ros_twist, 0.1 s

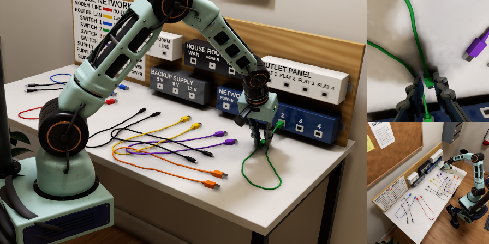R 644 7 827, 43 22 -88, -48 88 -1, 21. Base. Camera -345 -1007 1492, 52 75 -41, 83 -55 4

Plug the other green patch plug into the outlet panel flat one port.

twist: {linear: {x: 0.000, y: 0.000, z: 0.000}, angular: {x: 0.00, y: 0.00, z: 0.00}}
gripper: {position: 0.000}
cmd_vel: {linear: {x: 0.000, y: 0.000}, angular: {z: 0.00}}
